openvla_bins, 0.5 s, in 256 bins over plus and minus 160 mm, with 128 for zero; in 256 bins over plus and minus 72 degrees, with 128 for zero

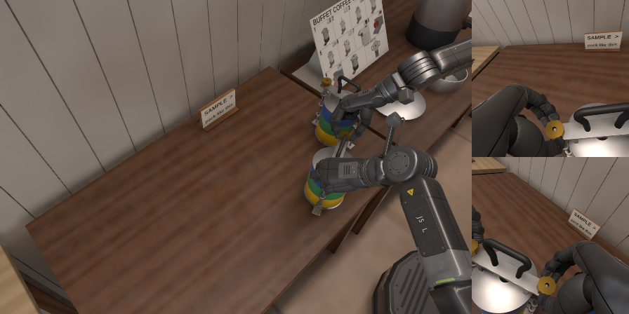R 289 -60 899, -11 81 58, -92 -30 24, 21, tips 15 29 124, 25 64 126, 6 65 125, -10 40 60, -21 40 54. L 227 47 821, 7 28 96, 99 11 -10, 21, tips 16 -27 124, 24 -64 126, 6 -63 125, -10 -40 61, -21 -40 55. Base. Camera 883, -1 -59 -81

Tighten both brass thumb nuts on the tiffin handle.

129 129 128 129 166 180 17 129 128 128 128 128 128 128 128 128 128 129 126 128 129 126 126 128 128 129 167 182 16 128 128 128 128 128 128 128 128 128 128 128 125 128 128 127 128 128 128
